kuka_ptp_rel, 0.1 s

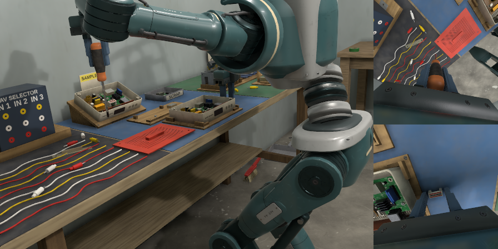R joints 93 51 -109 126 -98 75 -103, 346 -181 15, -1 1 -100, -1 -100 -1, 43. L joints 125 68 -103 103 -73 108 -23, 401 360 254, -2 1 -100, -86 -51 1, 29. Torso joints 291. Base. Camera -381 975 376, 60 -74 -31, -79 -61 -8

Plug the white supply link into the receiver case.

R: GRIP(3.2)
L: GRIP(0.0)
